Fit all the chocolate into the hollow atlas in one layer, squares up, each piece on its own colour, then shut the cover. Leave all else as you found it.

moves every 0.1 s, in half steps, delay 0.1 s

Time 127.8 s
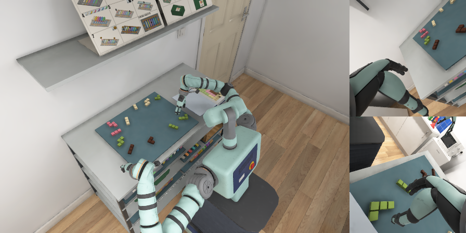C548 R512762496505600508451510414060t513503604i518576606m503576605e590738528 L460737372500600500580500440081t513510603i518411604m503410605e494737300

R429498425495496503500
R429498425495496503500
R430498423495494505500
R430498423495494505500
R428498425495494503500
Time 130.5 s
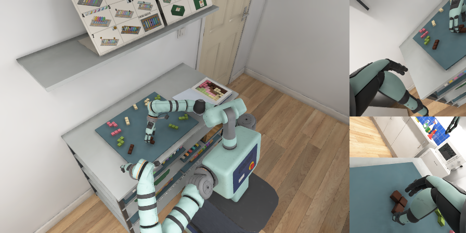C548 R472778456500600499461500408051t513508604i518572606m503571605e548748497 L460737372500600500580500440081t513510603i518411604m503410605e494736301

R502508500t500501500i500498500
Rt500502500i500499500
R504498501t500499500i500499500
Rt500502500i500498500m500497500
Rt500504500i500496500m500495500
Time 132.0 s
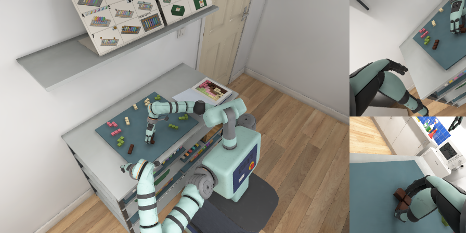C548 R472777456500600499461500408040t513513604i518565605m503565605e548747497 L460737372500600500580500440081t513510603i518411604m503410605e494736301

R506432537502502500500
R509434566
R514450587504504499500
R518468600504506499500
R521480605504506499500
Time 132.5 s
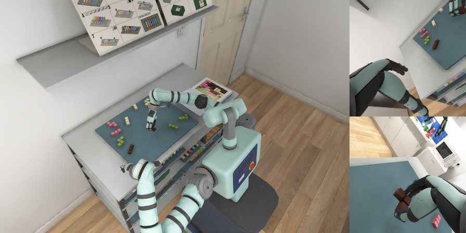C548 R475763475501600502458502409040t513513604i518565605m503565606e552738503 L460737372500600500580500440081t513510603i518411604m503410605e494736301

R525488606504504499500
R529494602505504497500
R534496601505506497500
R538496602504506499500e524486524
R542496600506506499500e524486524
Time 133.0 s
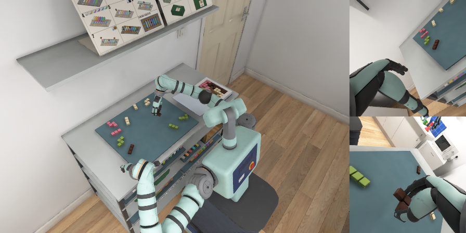C548 R483762504503600505454506412040t513513604i518565605m503565606e559735510 L460737372500600500580500440081t513510603i518411604m503410605e494737300

R546496597507506497500e523490520
R551498594505506497500e523492520
R555498593505506497500
R560498591507506497500
R567496586504506499500
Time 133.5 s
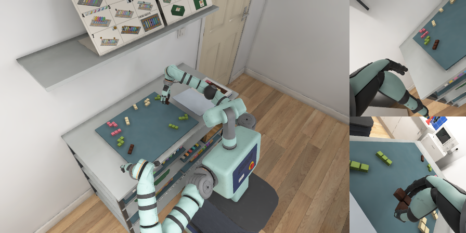C548 R499762533506599510448511415040t513513604i518565605m503565606e567733517 L460737372500600500580500440081t513510603i518411604m503410605e494737301

R571496583504506499500
R574498579505506497500t501505500
R577498574505506497500
R581496571505506497500
R586496567505506497500
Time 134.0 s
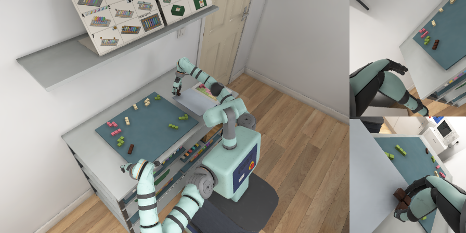C548 R518762553508599512444515419040t513513605i518565605m503565606e579732524 L460737372500600500580500440081t513510603i518411604m503410605e494737300

R591498564505506497500
R593498560505506497500
R594498554505506497500
R595498549505506497500
R598498545505506497500
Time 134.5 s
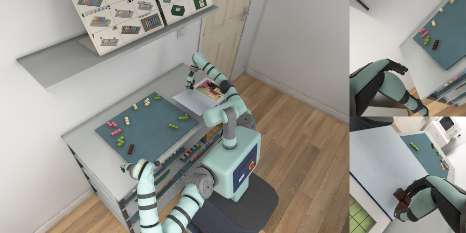C548 R543762570512598516440520423040t513513605i518565605m503565606e596733529 L460737372500600500580500440081t513510603i518411604m503410605e494737300

R601498541505506497500
R601502539505506497500
R600506535503504496500
R595512528503504496500
R585520523503504496500
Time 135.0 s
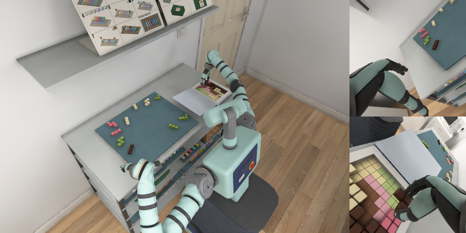C548 R573765581515597519436524427040t513513605i518565605m503565606e613733531 L460737372500600500580500440081t513510603i518411604m503410605e494737301

R560526514502504498500e536506500
R533528508
R514516502
R502504498500500498500
hold
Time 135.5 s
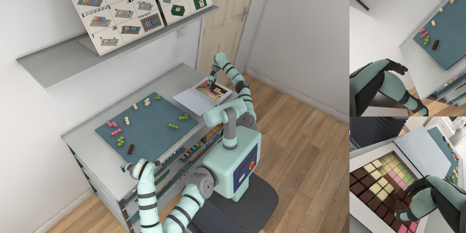C548 R580770583517597519435525428040t513513605i518565605m503565606e619735531 L460737373500600500580500440081t513510603i518411604m503410605e494737301

R501496496
hold
R501504494502498502500
R501512492506496503500
R503516494504496503500
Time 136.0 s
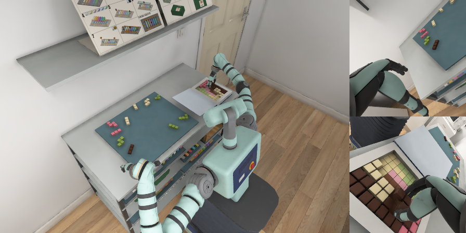C548 R580772582515596522437526427040t513513605i518565605m503565606e621736530 L460737372500600500580500440081t513510603i518411604m503410605e494737301

R503516496
R500514498
R500510498
R505504497
R507500497
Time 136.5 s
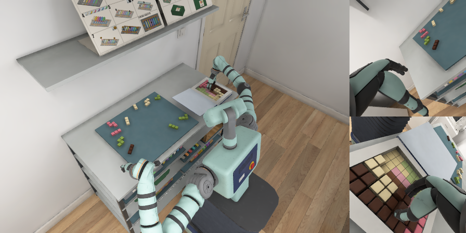C548 R580776582515597521437526427040t513513605i518565605m503565606e623738530 L460737373500600500580500440081t513510603i518411604m503410605e494737301

R508498499t499505499
hold
R504496499
hold
hold
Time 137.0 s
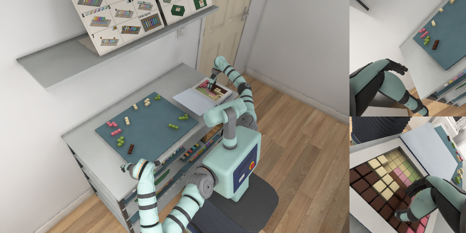C548 R581776582515597521437526427040t513513604i518565605m503565606e623738530 L460737372500600500580500440081t513510603i518411604m503410605e494737301

hold
hold
R501498496
R501498494
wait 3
Rt500503500i500499500m500499499
Rt500499500i500499500m500499500
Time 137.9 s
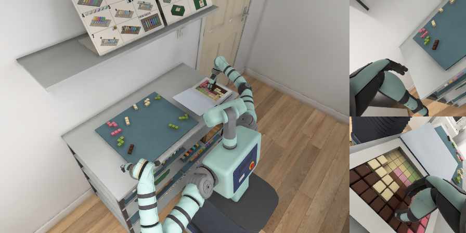C548 R581776582515597521437526427040t512513604i518565605m503565605e624738530 L460737372500600500580500440081t513510603i518411604m503410605e494737301

Ri500501500m500501500
Rt500498500i500502500m500502500
Rm500502500
Ri500502500
R501490496i500501500m500502500
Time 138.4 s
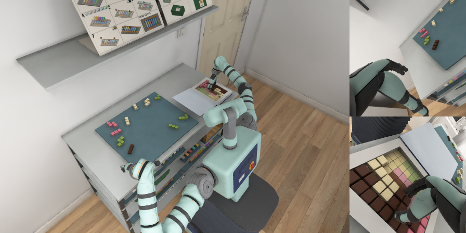C548 R581776582515597521437526427044t512510604i518567605m503567605e624738530 L460737372500600500580500440081t513510603i518411604m503410605e494737301

R499478496
R499476496m500501500
hold
Rt500501500
hold
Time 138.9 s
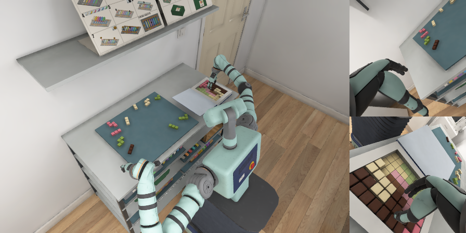C548 R581773581515597521437526427045t512511604i518567605m503568605e623737530 L460737372500600500580500440081t513510603i518411604m503410605e494737301

hold
R498472500500502500500
R490452500500506502500t500499500i500502500m500501500
R471456503500518502500
R452468506495528503500t500497500i500503500m500502500
R442478506495534503500
